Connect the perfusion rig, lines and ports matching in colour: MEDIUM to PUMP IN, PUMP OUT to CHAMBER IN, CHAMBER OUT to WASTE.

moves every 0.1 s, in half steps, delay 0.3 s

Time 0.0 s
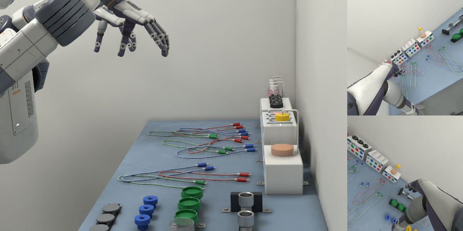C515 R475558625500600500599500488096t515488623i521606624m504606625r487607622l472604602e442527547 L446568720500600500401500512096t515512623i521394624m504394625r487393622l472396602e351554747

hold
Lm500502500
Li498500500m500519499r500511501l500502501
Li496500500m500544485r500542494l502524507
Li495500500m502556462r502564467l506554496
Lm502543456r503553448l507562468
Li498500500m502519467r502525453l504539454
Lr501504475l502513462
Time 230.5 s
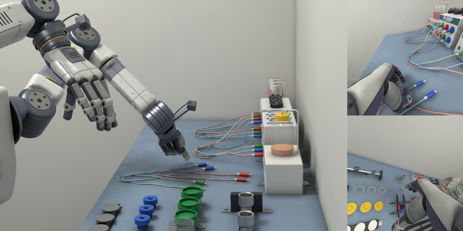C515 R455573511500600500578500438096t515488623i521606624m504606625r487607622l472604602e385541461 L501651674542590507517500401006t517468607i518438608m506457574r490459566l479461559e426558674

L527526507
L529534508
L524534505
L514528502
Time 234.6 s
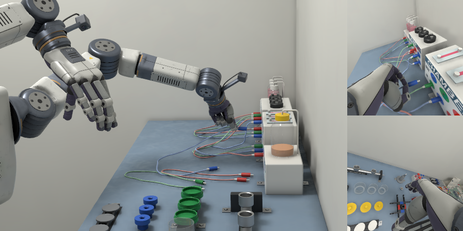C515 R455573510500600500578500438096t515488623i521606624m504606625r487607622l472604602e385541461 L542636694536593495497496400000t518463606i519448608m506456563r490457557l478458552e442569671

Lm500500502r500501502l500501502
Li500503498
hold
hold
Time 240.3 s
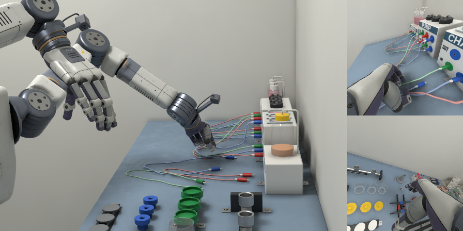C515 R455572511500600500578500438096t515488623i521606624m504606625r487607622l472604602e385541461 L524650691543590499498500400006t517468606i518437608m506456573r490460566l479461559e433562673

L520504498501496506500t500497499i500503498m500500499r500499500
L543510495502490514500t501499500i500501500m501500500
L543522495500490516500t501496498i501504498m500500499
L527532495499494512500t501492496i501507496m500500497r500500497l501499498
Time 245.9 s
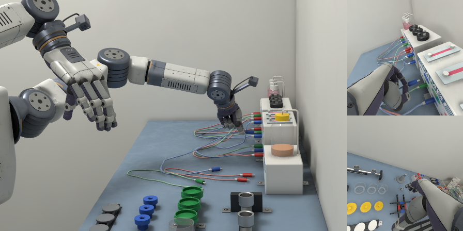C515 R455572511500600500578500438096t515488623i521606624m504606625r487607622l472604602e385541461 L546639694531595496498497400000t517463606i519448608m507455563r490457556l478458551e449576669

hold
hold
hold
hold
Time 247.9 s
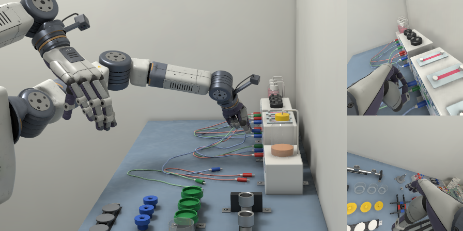C515 R455572511500600500578500438096t515488623i521606624m504606625r487607622l472604602e385541461 L552638694537593493492496400000t516462606i519448608m507455563r490457556l478458551e450578668

L524508487
L528508487
L530508486
hold
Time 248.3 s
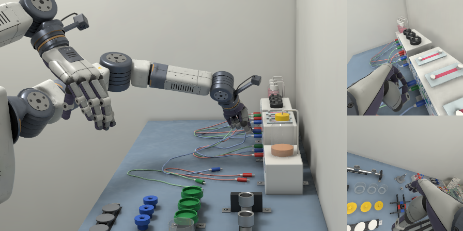C515 R454572511500600500578500438096t515488623i521606624m504606625r487607622l472604602e385541461 L553638693537593494492496400000t516462606i519447608m507455563r490457556l478458551e451579668

L520504486
L515504492
L507502495
L502500500
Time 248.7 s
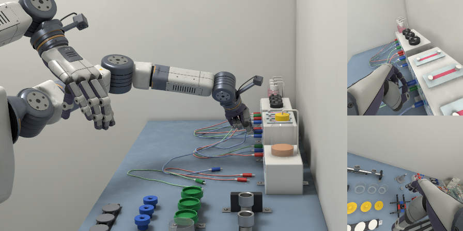C515 R454572511500600500578500438096t515488623i521606624m504606625r487607622l472604602e385541461 L554639693537593494493496400000t516461605i519446608m507455563r490457556l478458551e453580667

L498498502i502508496
L496498501
L498498500
hold
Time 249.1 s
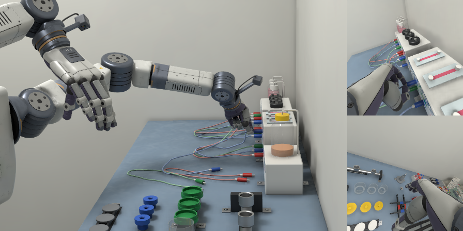C515 R455572510500600500578500438096t515488623i521606624m504606625r487607622l472604602e385541461 L554639693537592493492496400000t517462606i519447608m507455563r490457556l478458551e452579668

hold
L500498498
L502500498
Lt500497498i499504497m500500502r500501502l500501501
Lt500502499i498498498m500501507r500503506l501502505
Lt500506501i498492499m500501508r500503509
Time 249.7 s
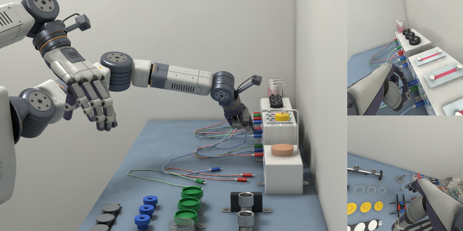C515 R455572511500600500578500438096t515488623i521606624m504606625r487607622l472604602e385541461 L554639693537593493491496400000t518462606i521447609m507455563r490457556l478458551e451578668

Lt500506501i498491500m500500506l501502507
Lt500505501m500500505l500501504
Lt500502500r500500502
Ll500500501
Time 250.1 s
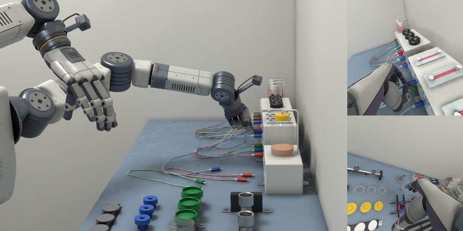C515 R455572511500600500578500438096t515488623i521606624m504606625r487607622l472604602e385541461 L554639693537592493491496400001t517465606i519442607m507457570r490460563l479460556e451578668

L498496500
L492480501i500501500
L480464502
L454460494500498498500
L432468482500494498500
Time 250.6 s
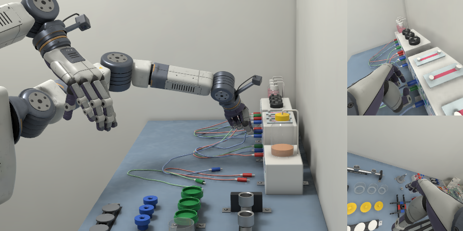C515 R455572511500600500578500438096t515488623i521606624m504606625r487607622l472604602e385541461 L554638693537593493491496400007t517468607i518437608m507457574r490460566l479461559e451578668

L420482460502490498500
L421496442502488498500
L424502432502486498500
L424504430502484498500
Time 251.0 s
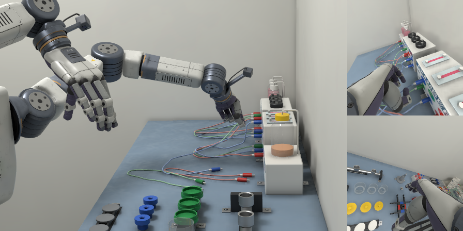C515 R455572511500600500578500438096t515488623i521606624m504606625r487607622l472604602e385541461 L545631691539592494493496400006t517468606i518438608m507457574r490460566l479461559e443570671

L424504430502484498500e471482505
L424504430502486498500
L425514434500488498500
L435530442500488498500
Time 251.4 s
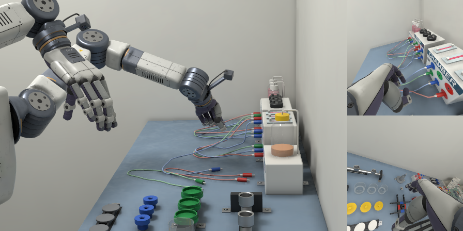C515 R455573510500600500578500438096t515488623i521606624m504606625r487607622l472604602e385541461 L529631678541591500504499400006t517469606i518438608m507457574r490460566l479461559e434561672

L460560463
L486584484500496502500
L499584496
L502564500
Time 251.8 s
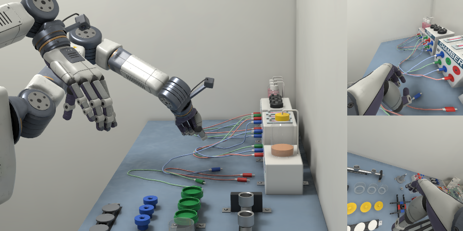C515 R455572510500600500578500438096t515488623i521606624m504606625r487607622l472604602e385541461 L513633665543590506513500401006t517469606i518438608m507457574r490460566l479461559e430559673

L500534500
hold
hold
hold
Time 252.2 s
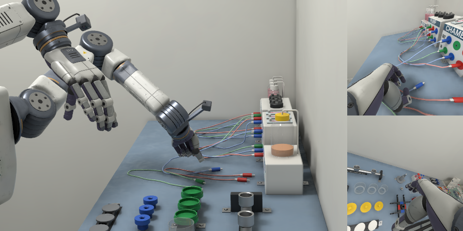C515 R455573511500600500578500438096t515488623i521606624m504606625r487607622l472604602e385541461 L512649663542591506515500401006t517469606i518438608m507457574r490460566l479461559e436564672

hold
hold
L514512502500494504500
L526524501499490510500
L528532499499490512500
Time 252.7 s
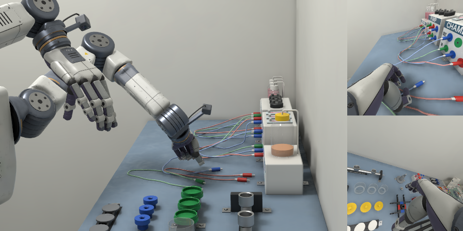C515 R455572511500600500578500438096t515488623i521606624m504606625r487607622l472604602e385541461 L512651663542591506515500401006t517469606i518438608m507457574r490460566l479461559e437564672

L522532501499492508500
L512526501
L504520500
L502512500
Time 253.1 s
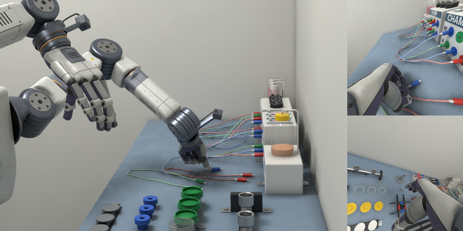C515 R455573511500600500578500438096t515488623i521606624m504606625r487607622l472604602e385541461 L516656663536593508521500402006t517469606i518438608m507457574r490460566l479461559e443569671

hold
hold
Lt500495500i500505500
hold
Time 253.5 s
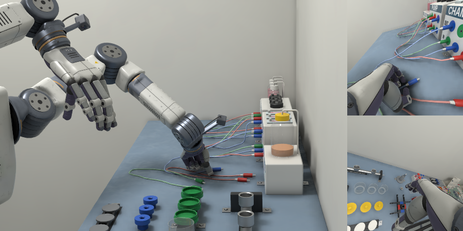C515 R455572511500600500578500438096t515488623i521606624m504606625r487607622l472604602e385541461 L517659663535593508522500402006t517469606i518438608m507457574r490460566l479461559e446572670

Li501505500
Lt500498500i501506500
Li501505500
Lt500499500i500505499
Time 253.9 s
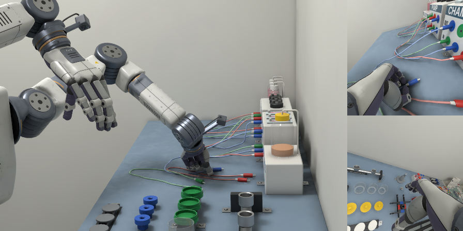C515 R455572511500600500578500438096t515488623i521606624m504606625r487607622l472604602e385541461 L517659663535593508522500402000t517465607i518442608m507457574r490460566l479461559e446573670

Lt500503500i501505499
Li501505498
Li501505498
Lt500496498i500502498
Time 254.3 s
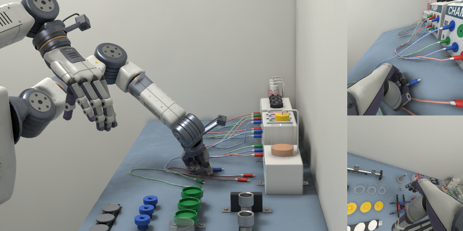C515 R455572511500600500578500438096t515488623i521606624m504606625r487607622l472604602e385541461 L517659663535593508522500402000t517464607i519447609m507457574r490460566l479461559e446572670

Li500502498m500500497r500500497l501499498
Lt500495498
Lm500500497r500500497l501500497
Lt500496499m500500497r500500497l500500498
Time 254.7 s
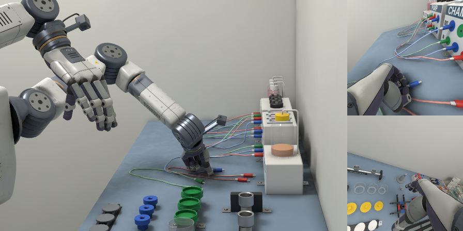C515 R455572511500600500578500438096t515488623i521606624m504606625r487607622l472604602e385541461 L517659663535593508522500402000t518466606i519450608m507457574r490460566l479461559e446572670

Lm500500497l500500498
L500496500r500499498l500499498
L500478500m500500498
L500456500r500499498
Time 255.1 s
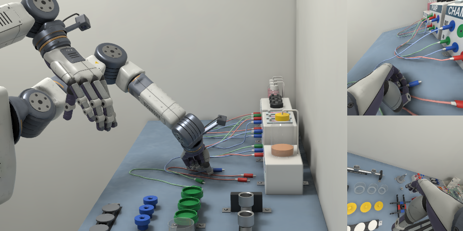C515 R455572511500600500578500438096t515488623i521606624m504606625r487607622l472604602e385541461 L517659663535593508522500402000t518464606i519449608m507456570r490460562l479461556e446572670

L504440497500506500500i501503498m500500498l500500499
L511436489498512500500t501496498r499499498
L530458467496518500500i501504498l500500499
L551490448496524500500t500496498m500499499
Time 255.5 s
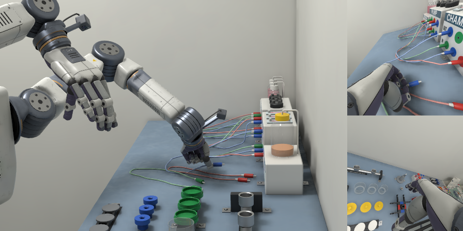C515 R455572511500600500578500438096t515488623i521606624m504606625r487607622l472604602e385541461 L517653663535593508522500402000t518464606i519449608m507456567r490459560l479460554e444571671

L564514441496526500500l500499499
L567520450496522500500t500495498r500499499
L560518467498516500500m500500499
L553514482498510500500r500499499l501500499
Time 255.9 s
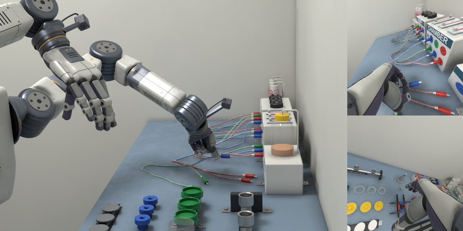C515 R455572511500600500578500438096t515488623i521606624m504606625r487607622l472604602e385541461 L525647655536593501507498400000t518464606i520449608m507456566r490458558l478460553e444570671

L545510491
L539508495t500495498i500505497m500500499r500500499l500500499
L523506497
Li501505497m500499499
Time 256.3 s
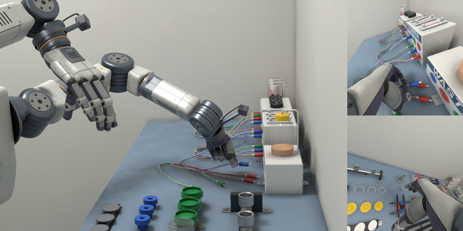C515 R455572511500600500578500438096t515488623i521606624m504606625r487607622l472604602e385541461 L537650649535593495497496400000t518463606i520449608m507456565r490457558l478459552e452579668

Lr500499499
Lm500500499l500499499
L500500500
hold
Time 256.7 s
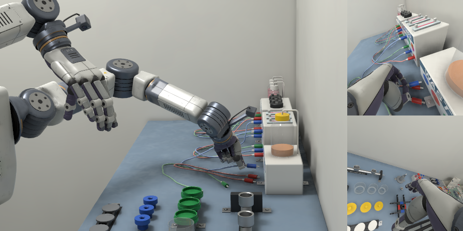C515 R455573511500600500578500438096t515488623i521606624m504606625r487607622l472604602e385541461 L541651648536593495497496400000t518463606i519449608m507455564r490458557l478459552e455583666

hold
hold
hold
hold
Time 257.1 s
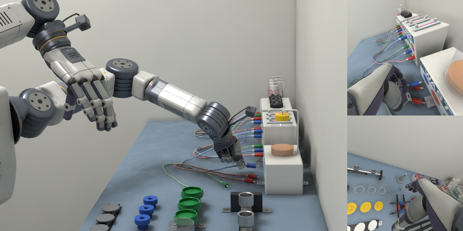C515 R455573511500600500578500438096t515488623i521606624m504606625r487607622l472604602e385541461 L541651648536593495497496400000t518463606i520449608m507455563r490457556l478458551e455583666

hold
hold
hold
hold
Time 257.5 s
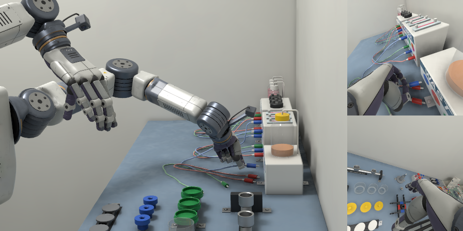C515 R455572511500600500578500438096t515488623i521606624m504606625r487607622l472604602e385541461 L541651648536593495497496400000t518463606i520449608m507455563r490457556l478458551e455583666

hold
hold
hold
hold
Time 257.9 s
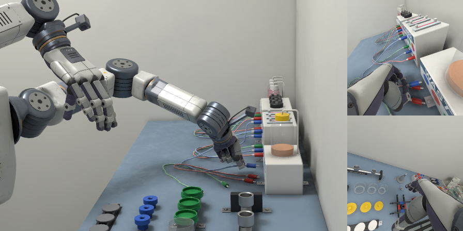C515 R455572511500600500578500438096t515488623i521606624m504606625r487607622l472604602e385541461 L541651648536593495497496400000t518463606i520449608m507455563r490457556l478458551e455583666

hold
hold
hold
hold
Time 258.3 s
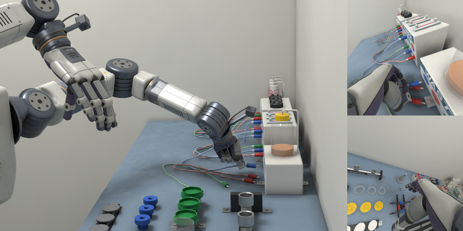C515 R455572511500600500578500438096t515488623i521606624m504606625r487607622l472604602e385541461 L541651648536593495497496400000t518463606i520449608m507455563r490457556l478458551e455583666

hold
hold
hold
hold
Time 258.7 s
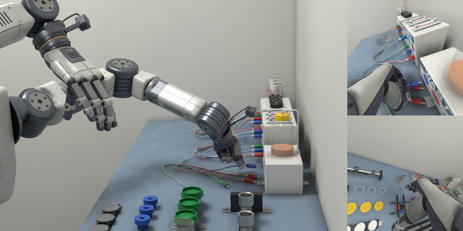C515 R455572511500600500578500438096t515488623i521606624m504606625r487607622l472604602e385541461 L541651648536593495497496400000t518463606i520449608m507455563r490457556l478458551e455583666

hold
hold
hold
hold
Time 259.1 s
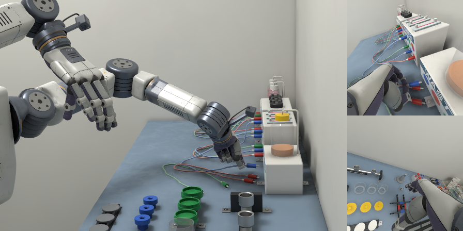C515 R455572511500600500578500438096t515488623i521606624m504606625r487607622l472604602e385541461 L541651648536593495497496400000t518463606i520449608m507455563r490457556l478458551e455583666

hold
hold
hold
hold
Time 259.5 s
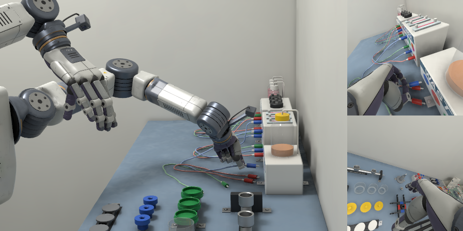C515 R455572511500600500578500438096t515488623i521606624m504606625r487607622l472604602e385541461 L541651648536593495497496400000t518463606i520449608m507455563r490457556l478458551e455583666

hold
L508498503
L516496504
L516496502
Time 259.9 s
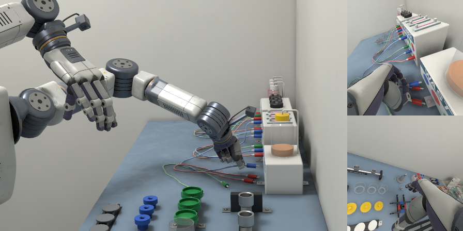C515 R455572511500600500578500438096t515488623i521606624m504606625r487607622l472604602e385541461 L541651648536593495497496400000t518463606i520449608m507455563r490457556l478458551e455583666

L512498499
L516500498
L523500497
L518500498
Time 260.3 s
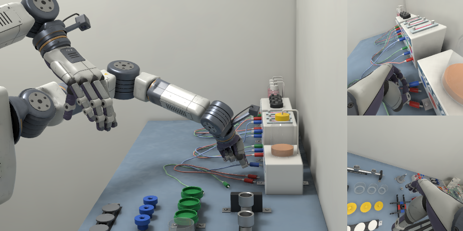C515 R455572511500600500578500438096t515488623i521606624m504606625r487607622l472604602e385541461 L544651649536593495497496400000t518463606i520449608m507455563r490457556l478458551e456584665

L510500499500500498500t501494497
Li501507496
Lt502493497
L507504495
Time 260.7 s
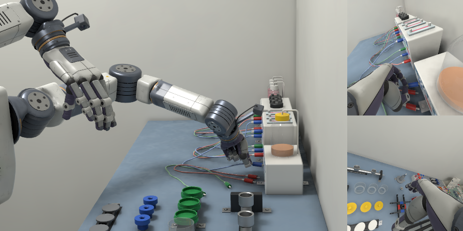C515 R454572511500600500578500438096t515488623i521606624m504606625r487607622l472604602e385541461 L546650649536593495498496400000t516463606i520449608m507455563r490457556l478458551e458587664

L511504489
L514506484
L520506484
L524506489
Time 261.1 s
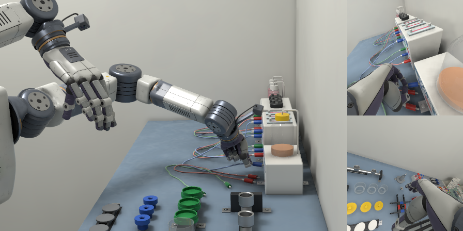C515 R454572511500600500578500438096t515488623i521606624m504606625r487607622l472604602e385541461 L547650649536593496498496400000t515463606i519449608m507455563r490457556l478458551e458587664

L527504493
L529504492
hold
hold
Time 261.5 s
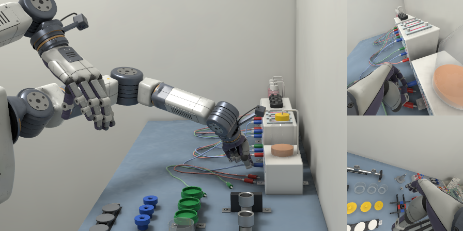C515 R454572511500600500578500438096t515488623i521606624m504606625r487607622l472604602e385541461 L548650647536593496498496400000t514462606i519449608m507455563r490457556l478458551e459589663

L515500494
L508500497
L502498500
L498498502
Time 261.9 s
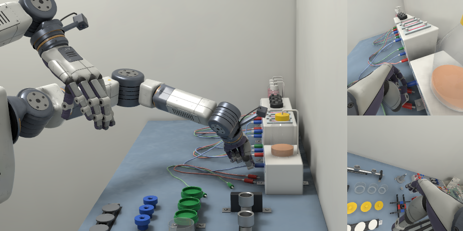C515 R454572511500600500578500438096t515488623i521606624m504606625r487607622l472604602e385541461 L549651647536593496498496400000t514462606i519448608m507455563r490457556l478458551e460590662

hold
hold
hold
hold
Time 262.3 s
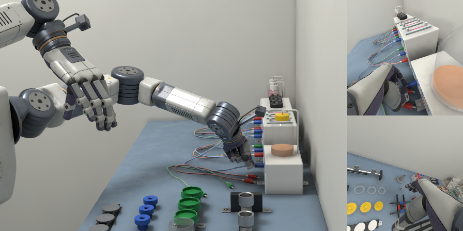C515 R455572511500600500578500438096t515488623i521606624m504606625r487607622l472604602e385541461 L548651647536593495497496400000t514462606i519449608m507455563r490457556l478458551e459588663

Lt504494497
Lt504497498i501503497m500500502r500501502l501501502
L502500500t503502499i499495499m499500504r500501503
Lt503505501i499490500m499503509r500502508l501503507
Lt502505501i498490500m500502508r500502507l500502504
Lt501504501m500500503
Lm500500502r500501503l500500502
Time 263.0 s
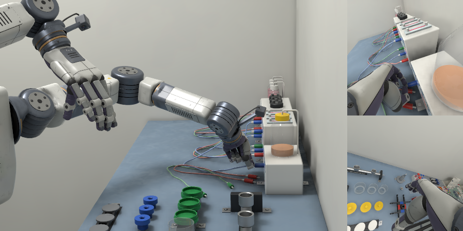C515 R455572511500600500578500438096t515488623i521606624m504606625r487607622l472604602e385541461 L548651647536593495497496400000t516464606i519446607m506456566r490458558l478459553e459588663

Lm500500502r500500502
L498496500m500500502
L490480501m500499502l501500502
L477462505500502500500
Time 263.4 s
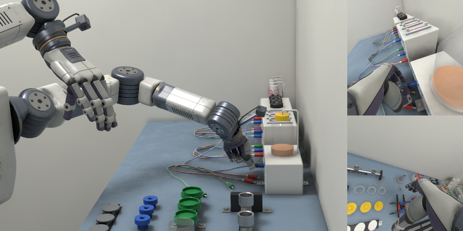C515 R455572511500600500578500438096t515488623i521606624m504606625r487607622l472604602e385541461 L548651648536593495497496400006t518468607i518438608m506457572r490460565l478461557e459588663

L454458516500508498500i500501500
L432464532500514496500
L425476551503524494500e411412539
L426486561503532494500e397412534
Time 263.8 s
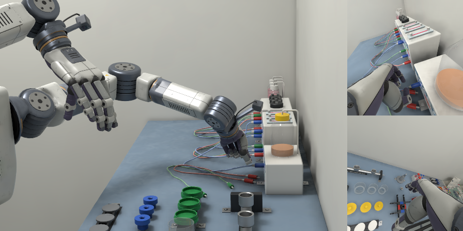C515 R455573510500600500578500438096t515488623i521606624m504606625r487607622l472604602e385541461 L545646648536593495496496400007t518469607i518437608m506457574r490460566l479461560e457585665

L427492568501534494500
L429496568501534494500
L434504562500532496500
L439514555500530498500
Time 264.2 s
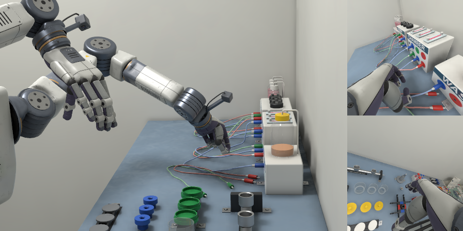C515 R455572511500600500578500438096t515488623i521606624m504606625r487607622l472604602e385541461 L530641659539591490477499403006t518469607i518438608m506457574r490460566l479461560e439567672

L446520546500524498500
L457520537500520498500
L475512519
L493504507
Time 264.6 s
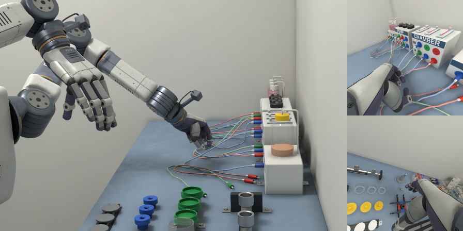C515 R455572510500600500578500438096t515488623i521606624m504606625r487607622l472604602e385541461 L516643671538590481456500410006t518469607i518438608m506457574r490460566l479461560e420556674

hold
hold
L524504483500502504500
L549508466499504506500t500496498i501504498m500500499r500500499l500500499
